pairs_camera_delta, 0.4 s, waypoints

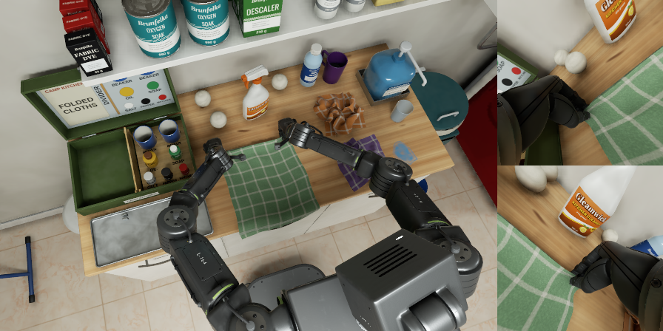R 128 -114 1281, -1 36 93, -30 -89 34, 0, tips 13 27 104, 18 39 105, 5 38 105, -11 39 102, -23 40 92. L -110 -44 1250, -2 35 94, 29 90 -33, 0, tips 13 -28 104, 18 -39 105, 5 -39 105, -11 -38 102, -23 -40 91. Base. Camera 2077, 1 -37 -93

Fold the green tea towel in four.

R: position x=+1 y=-1 z=-10 rotation rx=+0.0 ry=-0.1 rz=-0.1 thumb thumb_x=+3 thumb_y=+27 thumb_z=-11 index index_x=-3 index_y=-15 index_z=-7 middle middle_x=-1 middle_y=-7 middle_z=-4 ring ring_x=+0 ring_y=+0 ring_z=+0 little little_x=+0 little_y=+1 little_z=+0 | L: position x=+1 y=-1 z=-10 rotation rx=+0.0 ry=+0.1 rz=+0.0 thumb thumb_x=+3 thumb_y=-26 thumb_z=-11 index index_x=-3 index_y=+15 index_z=-8 middle middle_x=-1 middle_y=+9 middle_z=-5 ring ring_x=+0 ring_y=+0 ring_z=+0 little little_x=+0 little_y=+0 little_z=+0 | base forward=+0 left=+0 turn_left=+0.0
